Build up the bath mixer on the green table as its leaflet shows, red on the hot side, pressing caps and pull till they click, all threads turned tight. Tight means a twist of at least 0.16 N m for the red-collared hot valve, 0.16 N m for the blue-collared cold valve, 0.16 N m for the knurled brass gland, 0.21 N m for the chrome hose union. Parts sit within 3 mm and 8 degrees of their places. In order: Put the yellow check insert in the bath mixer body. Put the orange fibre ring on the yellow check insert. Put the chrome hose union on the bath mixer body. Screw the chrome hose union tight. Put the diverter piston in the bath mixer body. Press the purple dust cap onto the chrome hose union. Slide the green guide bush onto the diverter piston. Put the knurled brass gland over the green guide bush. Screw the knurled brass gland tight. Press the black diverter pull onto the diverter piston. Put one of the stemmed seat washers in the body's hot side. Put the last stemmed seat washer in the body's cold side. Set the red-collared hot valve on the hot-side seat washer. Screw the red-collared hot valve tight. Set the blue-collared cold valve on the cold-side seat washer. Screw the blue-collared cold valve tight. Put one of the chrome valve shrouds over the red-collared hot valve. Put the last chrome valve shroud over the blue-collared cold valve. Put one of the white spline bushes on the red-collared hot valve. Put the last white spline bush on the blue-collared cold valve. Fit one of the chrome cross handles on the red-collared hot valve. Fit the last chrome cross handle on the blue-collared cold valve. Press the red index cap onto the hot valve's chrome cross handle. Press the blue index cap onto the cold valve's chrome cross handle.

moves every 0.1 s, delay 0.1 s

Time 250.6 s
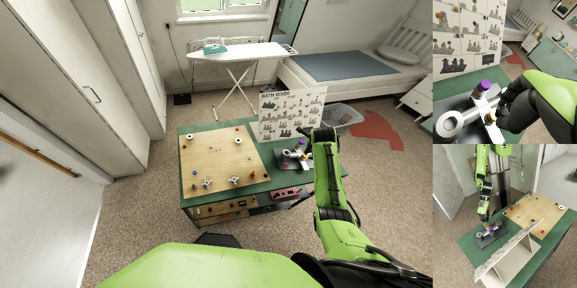C553 R615648350500600500582500557017t515530624i524563625m506561625r490544555e583617264

R513499505500503500500
R511499504
hold
hold
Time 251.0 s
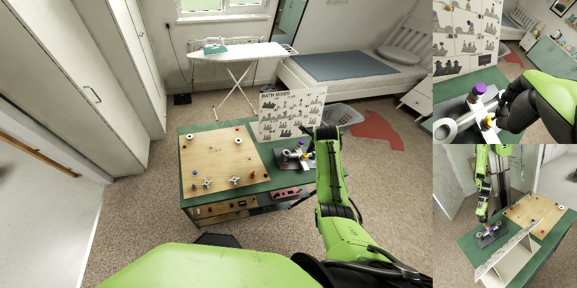C553 R619648351500600500583500555017t515530624i524563625m506561625r490544555e584616266

hold
hold
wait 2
R501500500
hold
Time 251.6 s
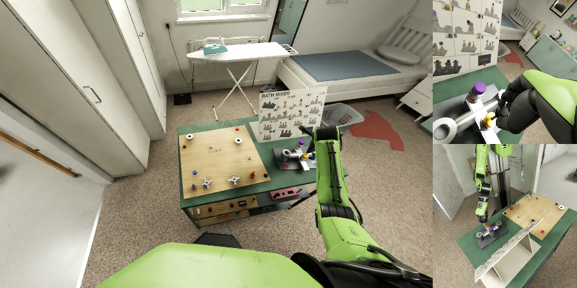C553 R619648351500600500583500555017t515530624i524563625m506561625r490544555e584616266

hold
hold
R500501500
R500503500
R500506500
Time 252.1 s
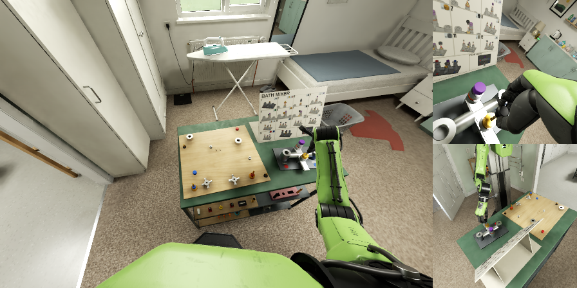C553 R619649351500600500583500555017t515530624i524563625m506561625r490544555e584616266

R500507500500499500500
R499507500
R499508499500499500500
R500509500500499500500
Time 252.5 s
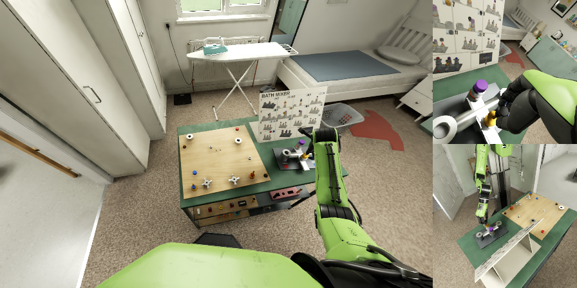C553 R619652351500600500583500556017t515530624i524563625m506561625r490544555e584616265

R500509500500498500500
R500510500t502519494m500491497
R500512499t502522493i498488496m500490496
R500512499t503524492i498487496
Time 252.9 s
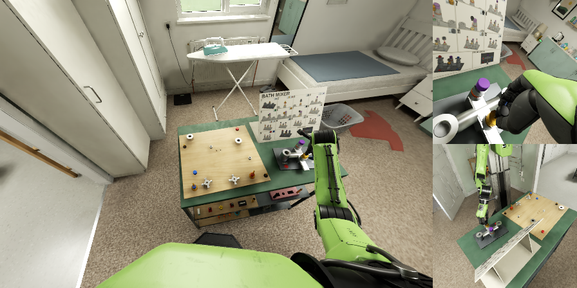C553 R620653352501600501582499558016t515530624i524562625m506561624r490544555e584617266

Rt503526491m499489495
R500508499
R500504499t503525491
R501501499499501500500
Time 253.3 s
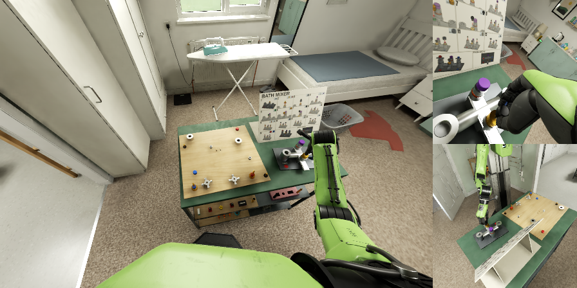C553 R619653352501600501582499558016t514531624i524562625m506560624r490544555e584617265

R501498499
R500496499499501500500
R500494499t503522493i498488496m500491497
R500495500500501500500t502518494i498490496m500492497
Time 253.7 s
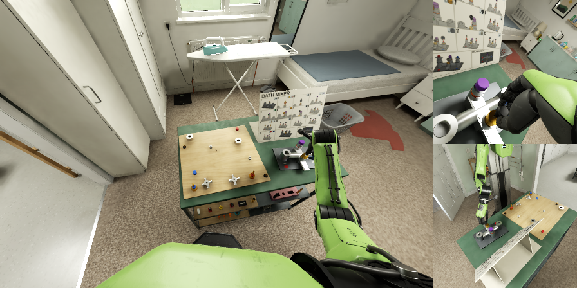C553 R619652351500600500582500557016t514530624i524563626m506561624r490544555e584617265

Rt502519494i498489496
Rt503522493i498488496m500490496
Rt503524492i498486496m500489495
R499499499t503525490i498486495m499488494
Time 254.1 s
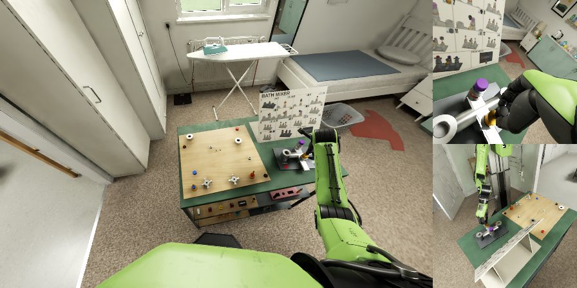C553 R619652351500600500583500556016t515530624i524563625m506561625r490544555e584616265

hold
hold
R500499500
Rt502521493i498488496m500490496
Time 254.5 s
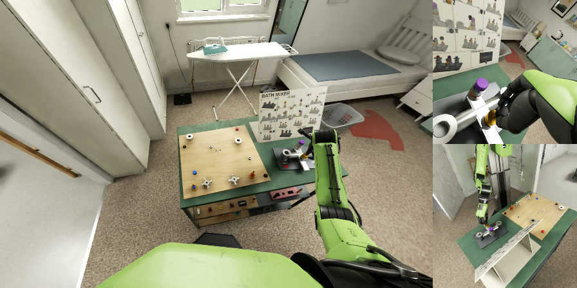C553 R619652351500600500583500556016t515531624i524563625m505560625r490544555e584617264

Rt501509498i499495499m500496499
Rt500499500i500501500m500501500
Rt500498500i500502500m500502500
Rt500498500i500503500m500503500
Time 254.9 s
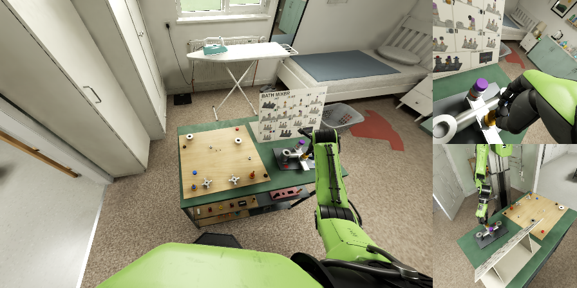C553 R619652351500600500583500556019t515529624i525564626m505561625r490544555e584617265

Rt500497500i500504500m500504500
Rt500493500i500507500m500508500r500498504
Rt500494500m501507500r500497506
Ri499503500m501505500r500498507
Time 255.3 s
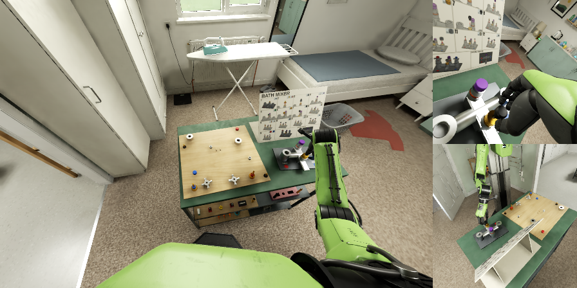C553 R619652351500600500583500556030t515524624i525570626m505568625r490542557e584616265

Rr500499506
Rm500501500r500499504
R499494500500501500500r500499503
R499486500500502500500r500500502
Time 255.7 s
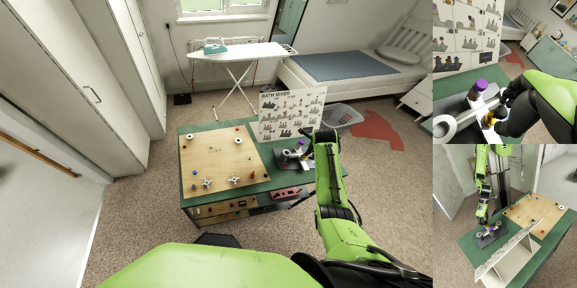C553 R619652351500600500583500556035t515522624i524571626m506571625r490540565e584616265

R500481501500502500500
R500482500500502500500
R500489500
hold
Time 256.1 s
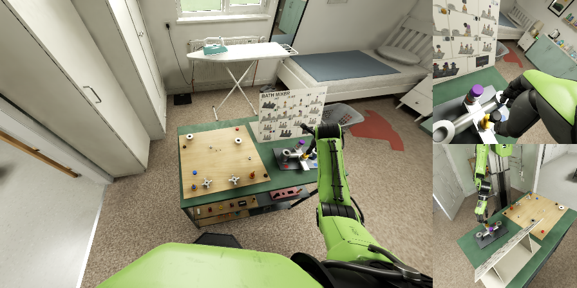C553 R619645351500600500584500554035t515522624i524571626m506571625r490540566e585615266

hold
R500500500
hold
Rt501498501i500504501m500498499
Rt500489502i498514502m499486490
Rt500477501i496525500m499474471
Rt500472498i495528497m500477459
